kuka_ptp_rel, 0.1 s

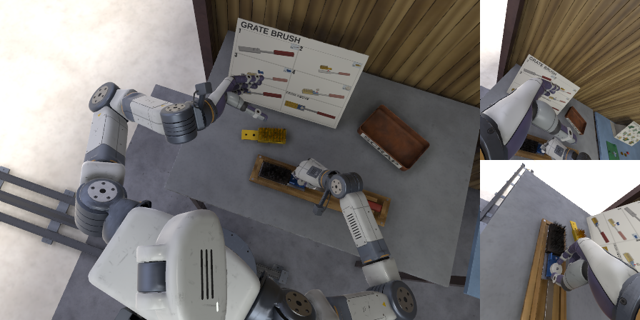R joints 37 47 -61 100 79 -54 -45, 454 -140 50, 0 -1 -100, 14 99 -1, 11, tips 15 29 124, 15 65 125, 7 45 63, -10 41 57, -22 41 52. L joints 53 36 -38 144 34 -94 139, 477 61 451, 44 -83 -35, -80 -54 27, 96, tips 15 12 123, 21 -106 124, 4 -106 125, -13 -107 122, -28 -104 102. Torso joints 838. Base. Camera 121 -81 1300, 22 12 -97, 50 -86 1

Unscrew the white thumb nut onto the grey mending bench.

R: PTP_REL {A1 2.64, A2 -2.94, A3 -1.17, A4 -4.59, A5 3.63, A6 -7.24, A7 -11.95}
R: GRIP(0.0)
L: PTP_REL {A1 0.00, A2 -0.03, A3 -0.04, A4 -0.06, A5 -0.04, A6 0.03, A7 -0.02}
